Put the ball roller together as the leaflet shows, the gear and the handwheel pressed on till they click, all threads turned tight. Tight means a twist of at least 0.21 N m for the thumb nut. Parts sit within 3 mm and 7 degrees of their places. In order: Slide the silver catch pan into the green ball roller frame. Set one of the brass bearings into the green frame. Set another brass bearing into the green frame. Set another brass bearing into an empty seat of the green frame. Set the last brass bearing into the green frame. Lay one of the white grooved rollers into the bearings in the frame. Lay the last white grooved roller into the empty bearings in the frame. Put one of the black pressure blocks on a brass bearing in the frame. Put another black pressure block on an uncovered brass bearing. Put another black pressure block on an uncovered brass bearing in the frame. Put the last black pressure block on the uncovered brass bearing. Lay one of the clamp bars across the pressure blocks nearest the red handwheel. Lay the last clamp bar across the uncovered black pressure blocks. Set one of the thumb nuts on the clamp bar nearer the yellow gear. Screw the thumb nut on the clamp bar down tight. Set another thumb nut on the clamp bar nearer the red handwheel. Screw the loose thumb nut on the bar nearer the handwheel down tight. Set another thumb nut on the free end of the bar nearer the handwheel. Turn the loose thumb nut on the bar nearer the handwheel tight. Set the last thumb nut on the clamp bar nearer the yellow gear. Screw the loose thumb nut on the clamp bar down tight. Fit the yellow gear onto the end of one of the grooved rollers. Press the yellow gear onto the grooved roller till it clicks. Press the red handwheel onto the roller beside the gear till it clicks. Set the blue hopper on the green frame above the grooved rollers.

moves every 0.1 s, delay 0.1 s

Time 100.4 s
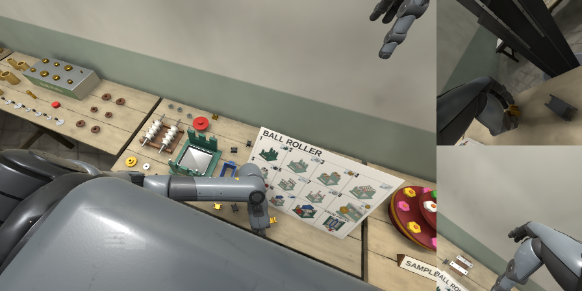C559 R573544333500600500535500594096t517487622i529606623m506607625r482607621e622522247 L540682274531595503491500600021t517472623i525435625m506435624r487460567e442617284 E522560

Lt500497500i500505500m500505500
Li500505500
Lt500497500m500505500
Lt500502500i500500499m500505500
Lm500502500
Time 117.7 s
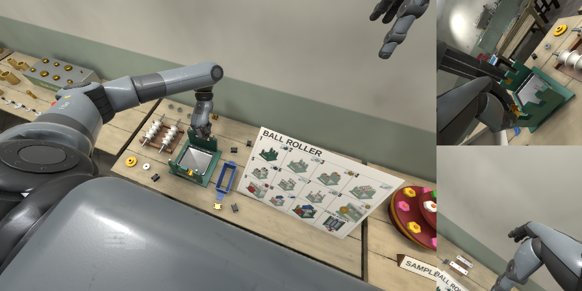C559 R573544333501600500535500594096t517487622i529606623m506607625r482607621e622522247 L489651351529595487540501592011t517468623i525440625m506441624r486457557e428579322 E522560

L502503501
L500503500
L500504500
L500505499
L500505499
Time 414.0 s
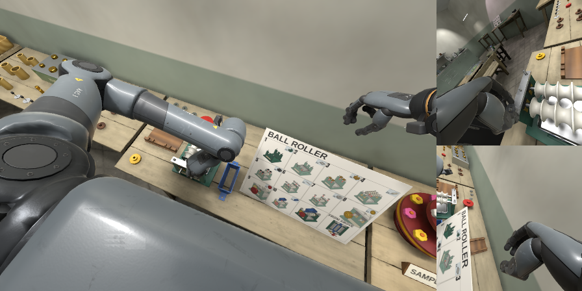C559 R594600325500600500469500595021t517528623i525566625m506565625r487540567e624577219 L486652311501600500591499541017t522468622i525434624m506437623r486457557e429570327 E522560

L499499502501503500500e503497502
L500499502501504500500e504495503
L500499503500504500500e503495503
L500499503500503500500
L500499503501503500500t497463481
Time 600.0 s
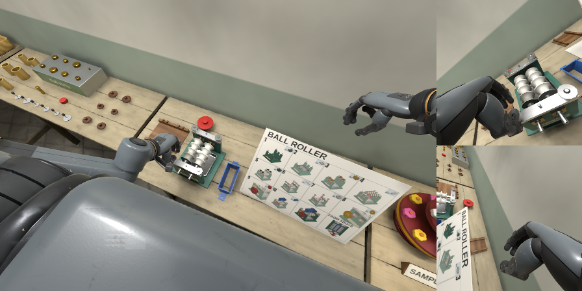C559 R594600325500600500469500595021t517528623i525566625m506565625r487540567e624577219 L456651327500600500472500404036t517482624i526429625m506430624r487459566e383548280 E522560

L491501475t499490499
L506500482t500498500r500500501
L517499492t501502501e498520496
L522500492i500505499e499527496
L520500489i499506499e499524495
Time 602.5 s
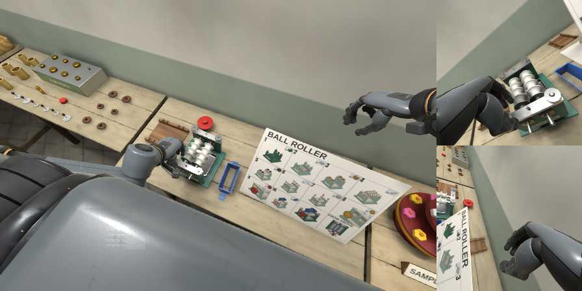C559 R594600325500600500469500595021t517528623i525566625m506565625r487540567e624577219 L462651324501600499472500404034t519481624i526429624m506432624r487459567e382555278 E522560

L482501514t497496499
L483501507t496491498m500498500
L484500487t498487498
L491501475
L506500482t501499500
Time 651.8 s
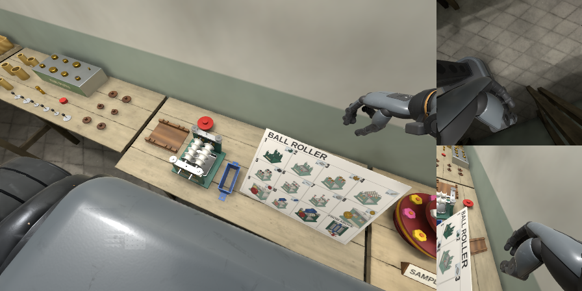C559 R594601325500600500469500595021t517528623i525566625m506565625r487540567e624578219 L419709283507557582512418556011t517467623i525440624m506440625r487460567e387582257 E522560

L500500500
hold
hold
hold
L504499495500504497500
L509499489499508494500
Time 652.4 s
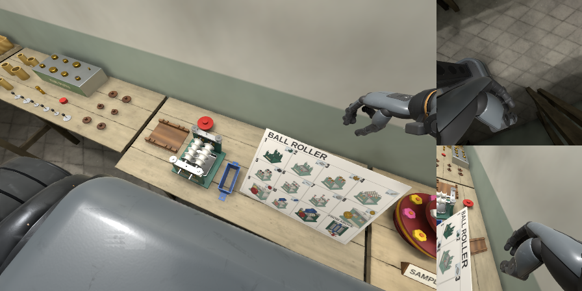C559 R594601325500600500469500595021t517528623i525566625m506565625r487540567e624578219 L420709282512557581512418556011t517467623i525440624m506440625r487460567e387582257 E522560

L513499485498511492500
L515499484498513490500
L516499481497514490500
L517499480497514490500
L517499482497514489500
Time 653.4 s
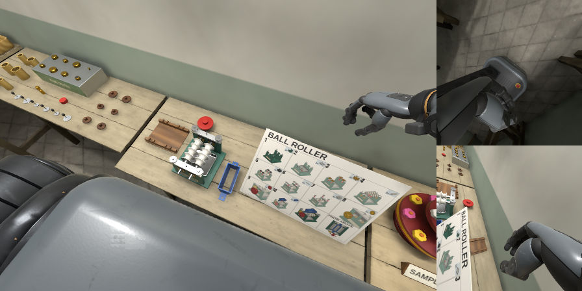C559 R594601325500600500469500595021t517528623i525566625m506565625r487540567e624578219 L440708261568548556509419558011t517467623i525440624m506440625r487460567e389582270 E522560

L513500487498511492500
L509499491498508495500
L505499495499504497500
L502500498
hold
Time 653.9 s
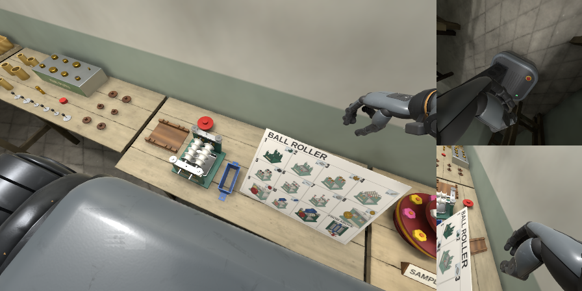C559 R594601325500600500469500595021t517528623i525566625m506565625r487540567e624578219 L443708258576544548509419558011t517467623i525440624m506440625r487460567e391585275 E522560

hold
hold
E507499
E528498
E559495
E592492
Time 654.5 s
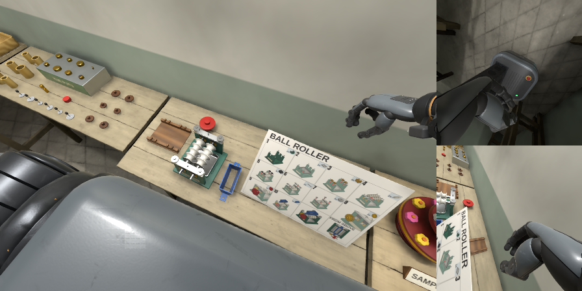C559 R599601319500600500475500597021t517528623i525566625m506565625r487540567e623578211 L445708261579544543513419558011t517467623i525440624m506440625r487460567e394585282 E525560

E619489
E637487
E643487
E636488
E617490
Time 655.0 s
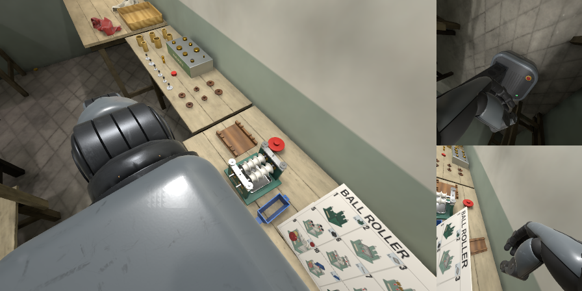C556 R631602240500600500541500591021t517528623i525566625m506565625r487540567e582579140 L475709290589544485546419537011t517467623i525440624m506440625r487460567e448586338 E564556

E588492
E552495
hold
hold
hold
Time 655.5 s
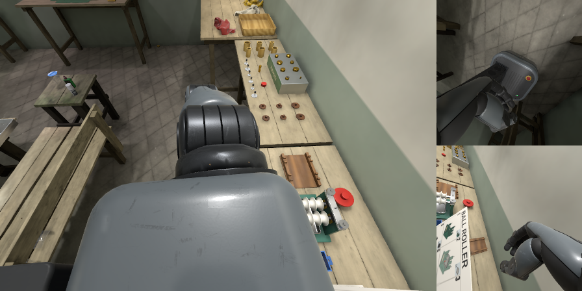C554 R625602191500600500572500570021t517528623i525566625m506565625r487540567e542579117 L498709296577544453556419518011t517467623i525440624m506440625r487460567e491587351 E586554

hold
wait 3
B500500503
B500500508
B500500514
B500500520
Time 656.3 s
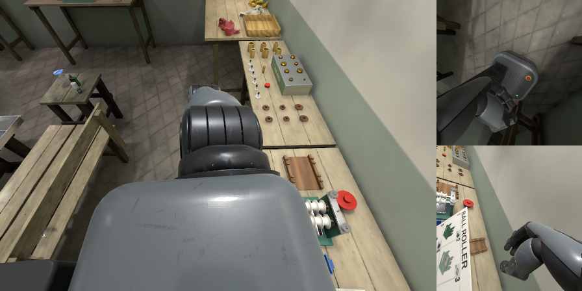C554 R625603190500600500572500569021t517528623i525566625m506565625r487540567e542579117 L498709296577544453557419517011t517467623i525440624m506440625r487460567e491587351 E586554

R500500501 B500500525
B500500530
B500500535
B500500540
R500500501 B500500545
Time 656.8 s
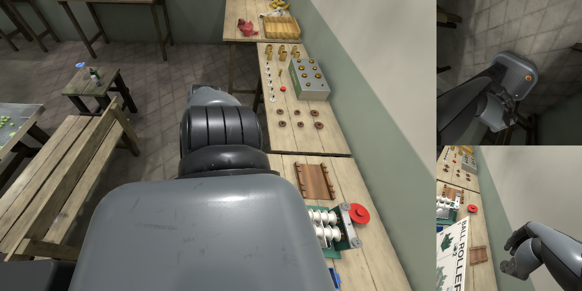C554 R625603190500600500572500569021t517528623i525566625m506565625r487540567e542579117 L498709296577544453557419517011t517467623i525440624m506440625r487460567e491587351 E586554

B500500549
B500500554
B500500558
B500500562
B500500565
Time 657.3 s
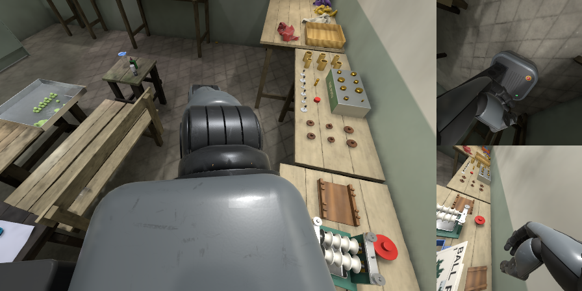C554 R625603191500600500572500569021t517528623i525566625m506565625r487540567e545579118 L498709296577544453557419517011t517467623i525440624m506440625r487460567e488587351 E586554

B500500569
L499500500 B500500573
R500499501 B500500576
B500500578
B500500580
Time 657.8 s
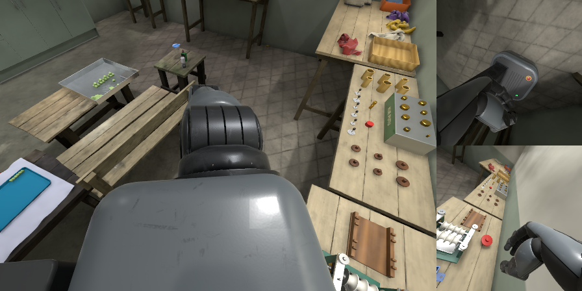C554 R625602191500600500572500569021t517528623i525566625m506565625r487540567e546579119 L498709296577544453557419517011t517467623i525440624m506440625r487460567e488587351 E586554

B500500582
R500500500 B500500584
B500500585
B500500586
B500500586
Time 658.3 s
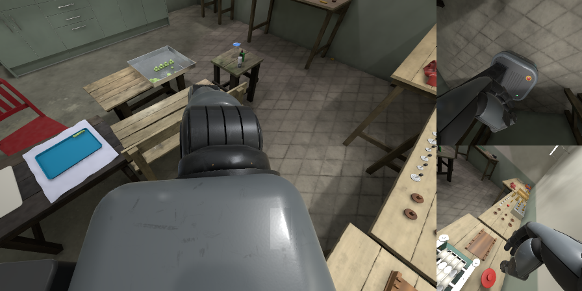C554 R625602191500600500572500569021t517528623i525566625m506565625r487540567e546579119 L498709296577544453557419517011t517467623i525440624m506440625r487460567e487587351 E586554

B500500586
B500500586
B500500585
B500500584
B500500583
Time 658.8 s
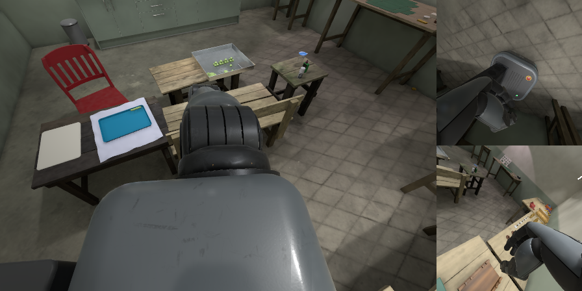C554 R625602191500600500572500569021t517528623i525566625m506565625r487540567e542579117 L498709296577544453557419517011t517467623i525440624m506440625r487460567e491587351 E586554

B500500581
B500500579
B500500576
B500500573
B500500570
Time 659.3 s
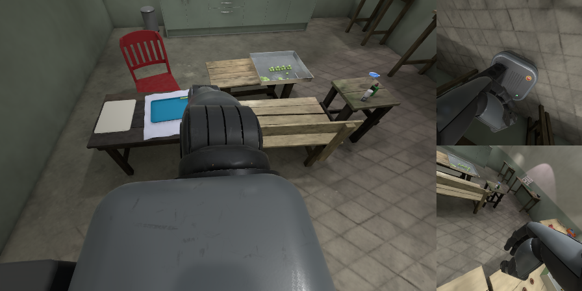C554 R625602191500600500572500569021t517528623i525566625m506565625r487540567e542579117 L498709296577544453557419517011t517467623i525440624m506440625r487460567e491587351 E586554

B500500567
B500500564
B500500560
R499500499 B500500555
B500500550
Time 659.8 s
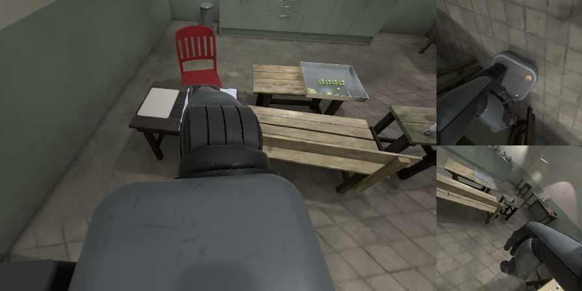C554 R625602191500600500572500569021t517528623i525566625m506565625r487540567e542579117 L498709296577544453557419517011t517467623i525440624m506440625r487460567e491587350 E586554

B500500545
B500500541
L501500500 B500500536
B500500531
R500500499 B500500526
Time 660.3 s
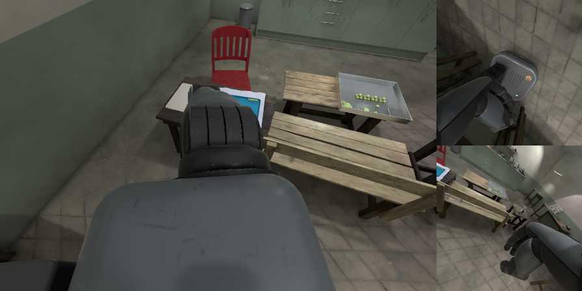C554 R625602191500600500572500569021t517528623i525566625m506565625r487540567e543579117 L498709296577544453557419517011t517467623i525440624m506440625r487460567e490587351 E586554

B500500521
B500500515
R500500499 B500500510
hold
hold
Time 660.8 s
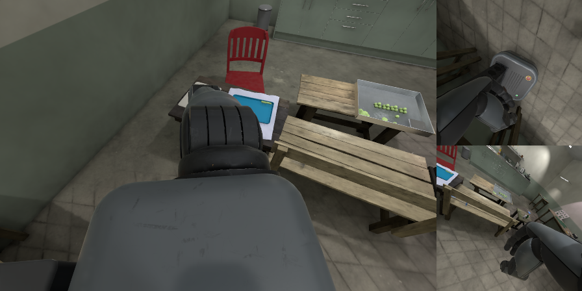C554 R625602190500600500572500569021t517528623i525566625m506565625r487540567e542579117 L498709296577544453557419517011t517467623i525440624m506440625r487460567e491587351 E586554

hold
B500500500 E497500
E482498
E458495
E429491
E400487
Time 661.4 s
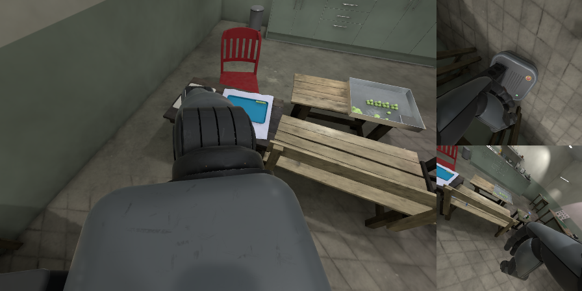C553 R628603203500600500564500576021t517528623i525566625m506565625r487540567e554579121 L492710295581544461554419523011t517467623i525440624m506440625r487460567e479587349 E580554

E375484
E355481
E341480
E335479
E335479
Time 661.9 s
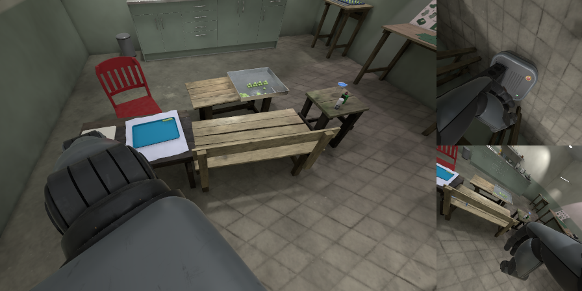C547 R610605303500600500488500599021t517528623i525566625m506565625r487540567e619581193 L449712266584544533520419556011t517467623i525440624m506440625r487460567e401589293 E533548

E343480
E358482
E379485
E405488
E435492
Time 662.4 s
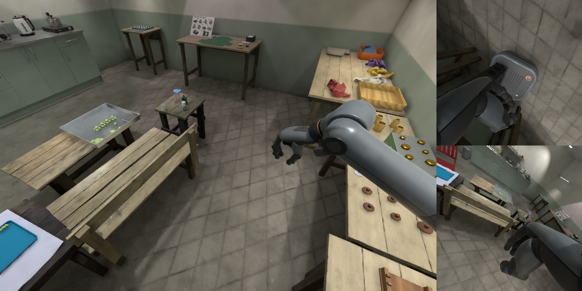C541 R532606355500600500423500564021t517528623i525566625m506565625r487540567e614583281 L440713219539544581477419554011t517467623i525440624m506440625r487460567e386591206 E490542

hold
hold
hold
hold
hold
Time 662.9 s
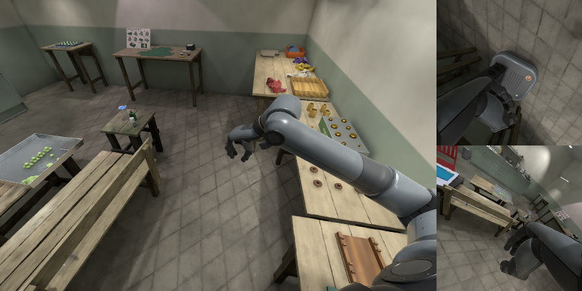C541 R516607358500600500416500555021t517528623i525566625m506565625r487540567e607584294 L442714211529544585470419551011t517467623i525440624m506440625r487460567e390591192 E483541

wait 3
L501500502500499500500
L502499507500497499500
L504499513501494498500
L505499519501491498500
L506498523500488497500
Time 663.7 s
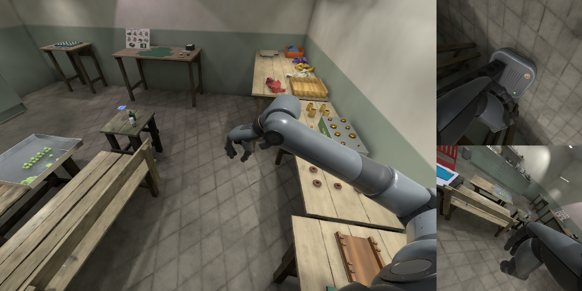C541 R516607358500600500416500555021t517528623i525566625m506565625r487540567e607584294 L443713217522542588464420548011t517467623i525440624m506440625r487460567e391592191 E483541

L507497528500486496500e502505502
L507496533501484495500e503506503
L506495538501481494500e504507501
L506494540500479493500e505507500
L505493542500477491500e506508500
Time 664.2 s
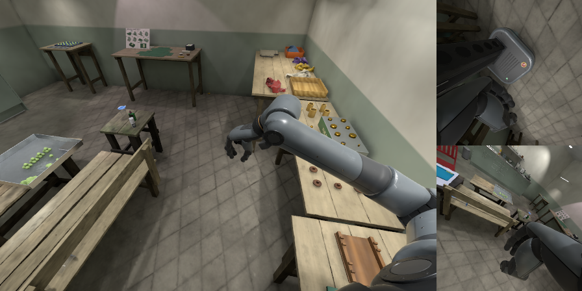C541 R516607358500600500416500555021t517528623i525566625m506565625r487540567e607584294 L445711238493541591440425529011t517467623i525440624m506440625r487460567e393595192 E483541

L503491543499475490500e506508500
L502491544499474489500e507509500
L501490544498472488500e508510500
L500490542497471486500e508510500
L498490539496470484500
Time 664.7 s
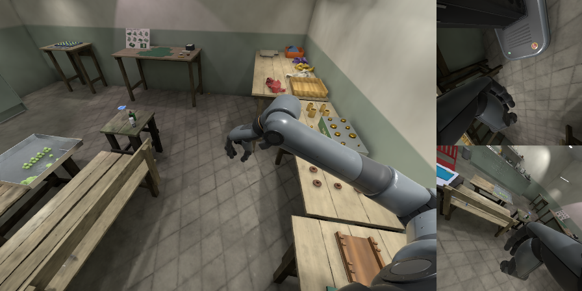C541 R516607358500600500416500555021t517528623i525566625m506565625r487540567e607584294 L444706259462549578420441498011t517467623i525440624m506440625r487460567e397600192 E483541

L499490537496470483500
L499490534495470481500
L500491531494470479500e510510500
L503491528493470478500e512510498
L506491524492472476500e512510498
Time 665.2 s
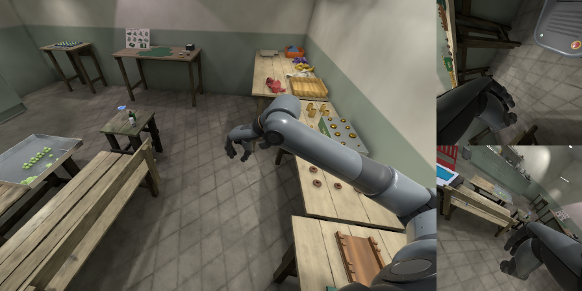C541 R516607358500600500416500555021t517528623i525566625m506565625r487540567e607584294 L444702277449574544417470454011t517467623i525440624m506440625r487460567e402606192 E483541

L509490521492473475500e511509499
L513489519491474474500e512509499
L517488517491476473500e512509499
L520486516492478472500e512509499
L523483515492479471500e511508499
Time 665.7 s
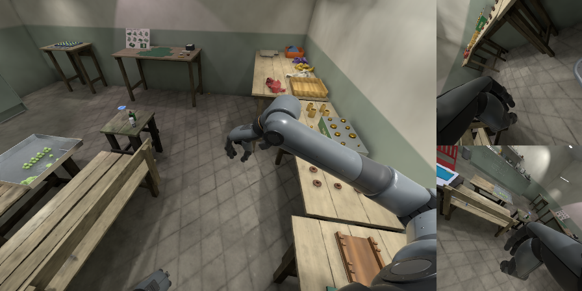C541 R516607358500600500416500555021t517528623i525566625m506565625r487540567e607584294 L454696287485598510442500418011t517467623i525440624m506440625r487460567e408611192 E483541

L525479514492481470500e511508499
L527476514492484470500e512508499
L527473514493486471500e511507500
L527470514493487472500e511506500
L526468513494489472500e510506500
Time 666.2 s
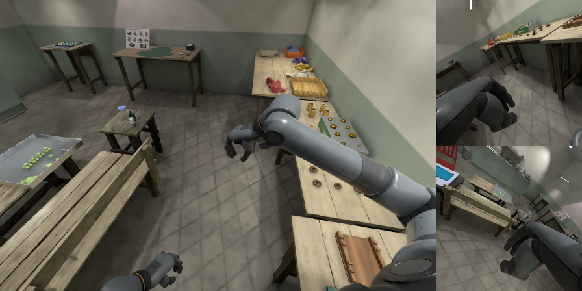C541 R516607358500600500416500555021t517528623i525566625m506565625r487540567e607584294 L468682295534594500470511405011t517467623i525440624m506440625r487460567e414615192 E483541

L525465513495491473500e509505500
L522464512496493475500e509504500
L519464511497494476500e508504500
L516465509498495478500e507504499
L514465508498496480500e507503499
